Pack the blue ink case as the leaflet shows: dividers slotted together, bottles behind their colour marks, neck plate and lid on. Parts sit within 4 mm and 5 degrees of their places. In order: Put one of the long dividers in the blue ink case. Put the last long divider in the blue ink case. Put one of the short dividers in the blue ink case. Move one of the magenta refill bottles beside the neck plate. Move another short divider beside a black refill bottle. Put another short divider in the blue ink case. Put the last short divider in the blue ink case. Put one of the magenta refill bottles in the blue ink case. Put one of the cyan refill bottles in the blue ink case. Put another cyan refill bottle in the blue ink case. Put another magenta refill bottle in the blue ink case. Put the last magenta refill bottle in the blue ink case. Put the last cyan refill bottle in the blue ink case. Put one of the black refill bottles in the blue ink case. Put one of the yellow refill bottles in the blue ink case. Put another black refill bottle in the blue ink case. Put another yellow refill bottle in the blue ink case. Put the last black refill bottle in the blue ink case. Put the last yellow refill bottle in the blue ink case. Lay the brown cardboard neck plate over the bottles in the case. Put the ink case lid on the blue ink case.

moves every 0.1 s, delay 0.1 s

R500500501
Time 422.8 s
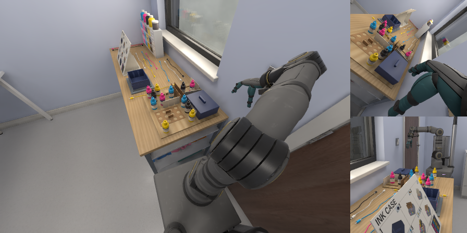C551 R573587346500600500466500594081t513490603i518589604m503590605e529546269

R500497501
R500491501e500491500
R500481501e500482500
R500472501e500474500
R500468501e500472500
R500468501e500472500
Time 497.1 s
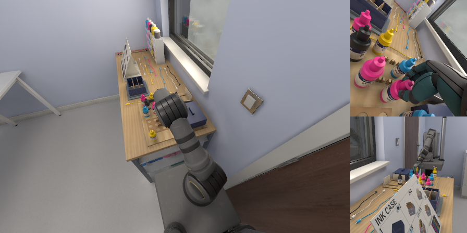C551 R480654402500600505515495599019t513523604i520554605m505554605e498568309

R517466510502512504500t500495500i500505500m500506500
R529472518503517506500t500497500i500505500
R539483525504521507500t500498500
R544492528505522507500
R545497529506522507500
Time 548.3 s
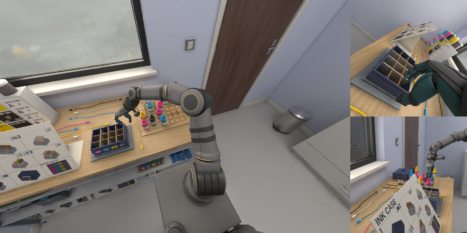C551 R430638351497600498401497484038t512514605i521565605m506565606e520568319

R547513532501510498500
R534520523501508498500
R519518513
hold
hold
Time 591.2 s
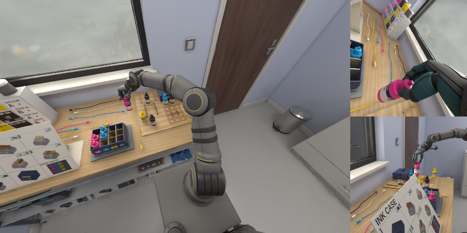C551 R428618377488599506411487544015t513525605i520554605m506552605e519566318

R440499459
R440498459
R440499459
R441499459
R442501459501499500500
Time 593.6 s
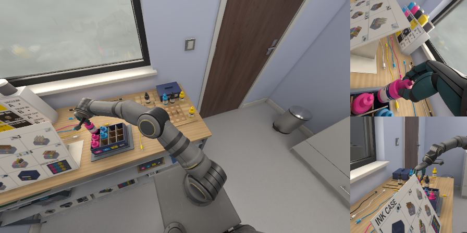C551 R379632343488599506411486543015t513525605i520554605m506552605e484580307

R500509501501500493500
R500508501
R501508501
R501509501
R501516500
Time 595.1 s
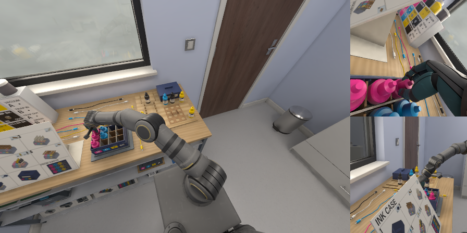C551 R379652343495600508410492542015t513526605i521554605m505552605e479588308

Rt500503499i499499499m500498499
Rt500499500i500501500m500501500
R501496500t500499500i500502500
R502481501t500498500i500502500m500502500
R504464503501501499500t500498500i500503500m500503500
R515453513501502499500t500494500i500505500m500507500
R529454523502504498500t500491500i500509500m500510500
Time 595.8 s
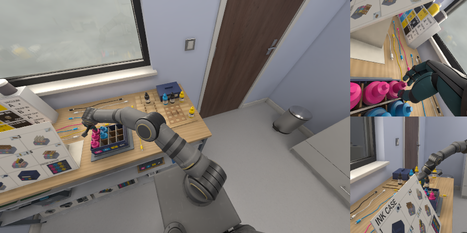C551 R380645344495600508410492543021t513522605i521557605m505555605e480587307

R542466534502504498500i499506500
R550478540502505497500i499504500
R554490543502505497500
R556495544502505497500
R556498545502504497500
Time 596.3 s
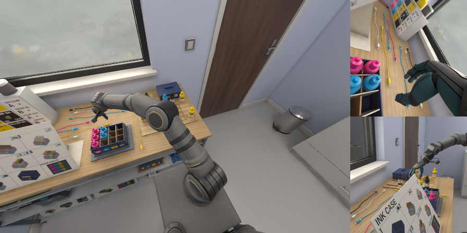C551 R397634358499599511413493548038t513514605i520564605m505565605e491575310

R557499545502504497500e533489514
R556499545502504497500
R556500545502505497500
R556499545502505497500
R556500545501505497500
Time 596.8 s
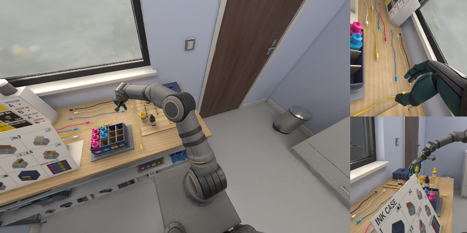C551 R418634375503599514415495553038t513514605i520564605m505565605e504570316

R556499545502504497500
R556500545502504497500
R556500545502505497500
R556500545502505497500
R555499545502505497500
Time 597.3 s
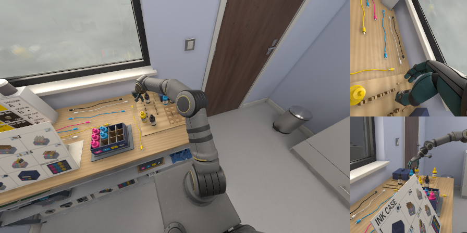C551 R443634396508598517419497559038t513514605i520564605m505565605e515570320

R556499545502504497500
R556500545501504497500
R556501545501505497500
R554507544502505497500
R551514541502505497500
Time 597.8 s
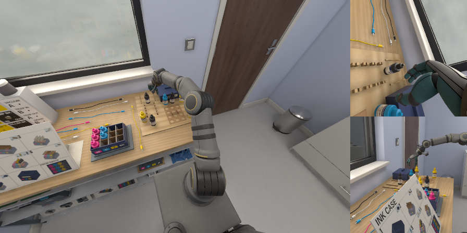C551 R466634415513598518423499564038t513514605i520564605m505565605e522576326

R540524532502504497500
R527529522
R513524511501502499500
hold
hold
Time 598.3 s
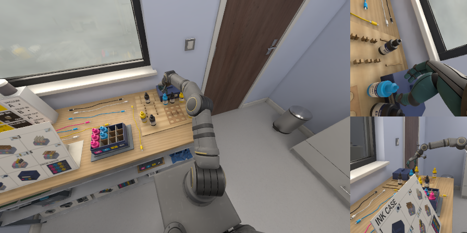C551 R479643426517597519426500567038t513514605i520564605m505565605e525586331

hold
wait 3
R500500499
hold
hold
R500500500
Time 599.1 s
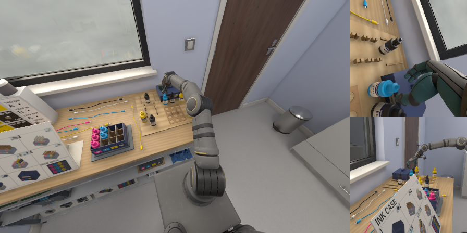C551 R479644426517597519426500568038t513514605i520564605m505565605e525586331

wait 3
R501510500t500505500i500498500m500497500
R501521500t500507500i500496500m500495500e503508503
R501529500i500496500m500495500e503511504
R500527500t499505500i500496500m500495500e502511504
R500519499t499505500i500496500m500495500e501507503
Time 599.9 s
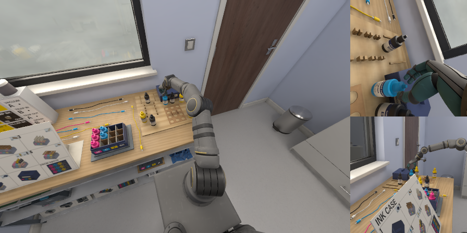C551 R479651426517597519426500568028t513520605i520561605m505560605e525588332

R500509500501500499500i500496500m500495500
R501503500t500504500i500496500m500495500
Rt500505500i500496500m500495500
R501500500500500500500t500501500i500496501m500495500
Rt500503499i500499500m500499499
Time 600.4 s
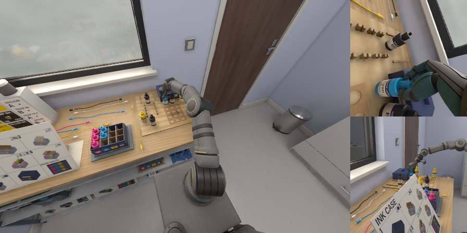C551 R479654426518596520426500568018t512524605i520556605m505553606e525590333

Rt501509497i500498499m500497498
R500498500t502515495i499496498m500496497
R500485500t501515495i499494498m500494497
R500468499t501513496i499492498
R499448498500499500500i499493498m500492497
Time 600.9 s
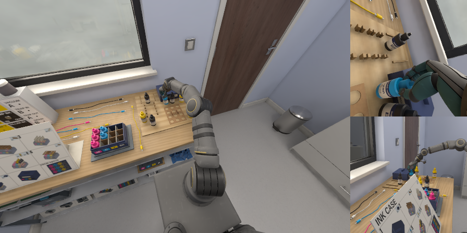C551 R479652426518596519426500568015t513527604i520556605m505554605e526589333

R496436495
R491431489500498500500
R485432481500498500500
R477439472500497500500
R470449463500497500500
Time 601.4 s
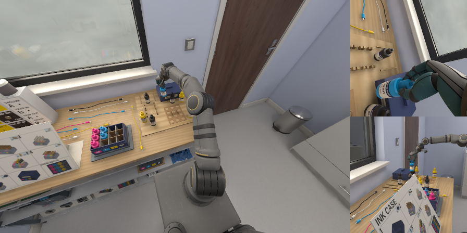C551 R476627422517596520425500566015t513526604i520555605m506553605e525580328

R463464455
R458477449499498500500
R456488445499498500500e493472473
R454495444500497500500
R454499444500497500500
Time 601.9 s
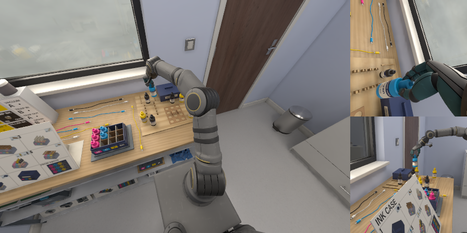C551 R460614403517596521423500563015t513526604i520555605m506553605e522566318

R454500444500497500500
R454500444
R454499444499498500500
R454499445499498500500
R454500445499497500500
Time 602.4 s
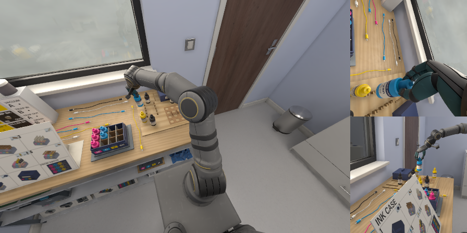C551 R441614379516596521421500561015t513526604i520555605m506553605e517558307

R454500445500497501500
R455500444500497501500
R455499444
R454500444500498500500
R454500445500497500500
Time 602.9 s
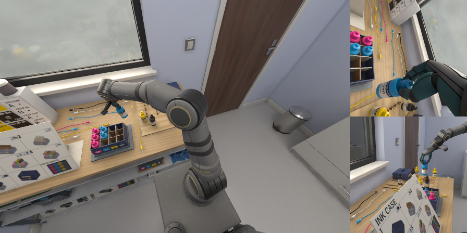C551 R422614356515596522418500558015t513526604i520555605m506553605e509556300

R454500445e474510495
R454501444500497500500
R456506446
R462520454500498500500
R471536465500498501500
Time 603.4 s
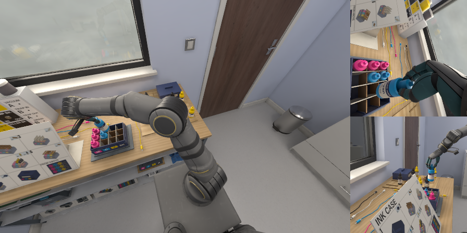C551 R403615332515596522416500555015t513526604i520555605m506553605e498560297

R484545480
R493544491
R499530498
R501516500
R501504500
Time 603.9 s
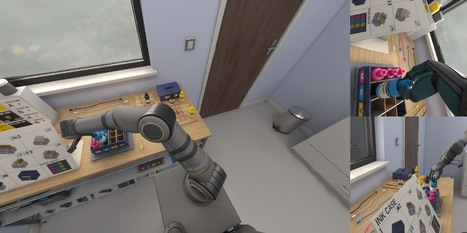C551 R397631325514596523416499554015t513526604i520555605m506553605e490565296

hold
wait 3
Rt499512497
R502499501
hold
hold
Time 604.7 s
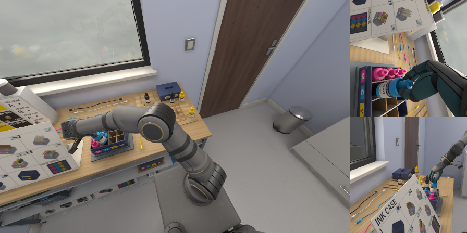C551 R397632325514596523416499554015t512526604i520555605m506553605e490565296

hold
hold
R502502502496500503500
R503506503493500506500
R503508503t501513496i500495499m499493498
R502507502
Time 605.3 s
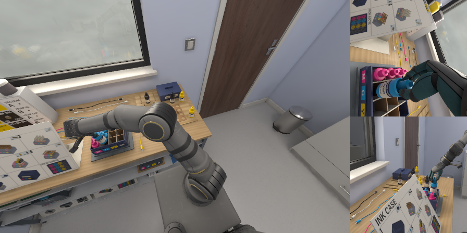C551 R397633326511597520416499554015t512526605i520554605m506553605e491565297

R501508500499500501500
R501510500
R501516501
R501522501
R501528501
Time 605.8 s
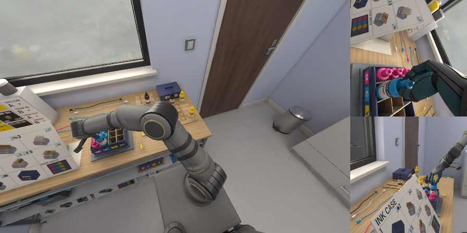C551 R397637326508598517416498554015t512526604i521554605m505553606e491565298

R501531500
R501530500
R501527500
R501518500
Rt502512496
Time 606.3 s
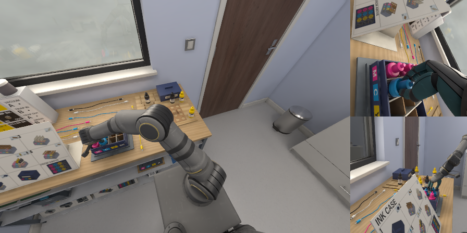C551 R397649326508598517416498554015t512526604i521554605m505553606e487568298

hold
hold
hold
R501500501t501506498i499497499m500497498
Rt499500500i500500501m500500501
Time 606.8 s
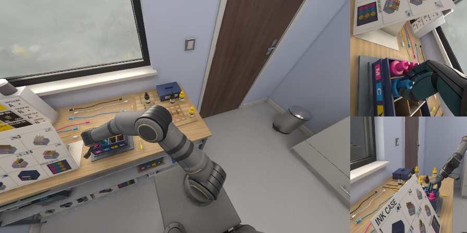C551 R397652326508598517416498554015t513526604i521554605m505553606e486569298

Rt500499500i500501500m500501500
R501496501t500499500i500502500m500502500
R501481502499502501500t500498500i500503500m500502500
R503464507499504502500t500498500i500503500m500503500e514488503
R511456522498507505500t500492500i500508500m500509500
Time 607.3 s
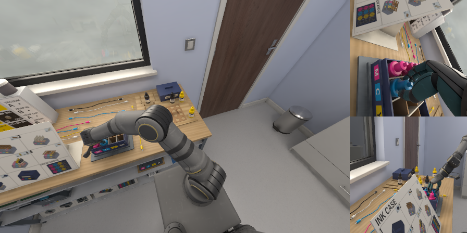C551 R397649326508598516416498554020t512523605i521557605m505555606e487569298

R519460540497510506500t500491500i500508500m500509500
R526473556497512508500i500505500
R529485564497513508500
R530494567498514508500m500501499
R531498568498514508500i499500500
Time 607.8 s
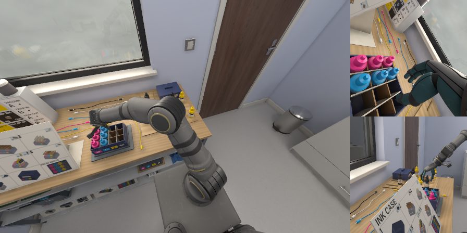C551 R405637344501599512426493567037t512514605i521564605m505564606e496564302

R532499568498514509500
R532499568498514509500
R532500568499514509500
R531500567500513509500
R531500567500513509500
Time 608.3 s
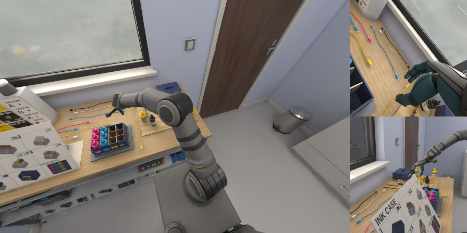C551 R417637372491599510442487580038t512514605i520564605m505565605e501565309

R532500567500513509500
R532500567500514509500
R532500567501514509500
R531499567502514509500
R531500567502513508500
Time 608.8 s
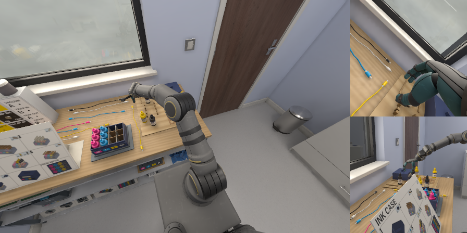C551 R429637400480597512461481590038t512514605i520564605m505565605e505573318

R531501567503513508500
R530505564503513508500
R524513552503512508500
R518521538503510507500
R510519521502507504500
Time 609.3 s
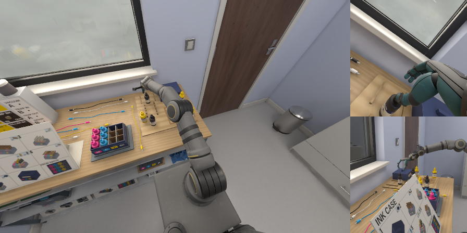C551 R440639426472594519480475595038t512514605i520564605m505565605e506589328

hold
hold
hold
hold
hold
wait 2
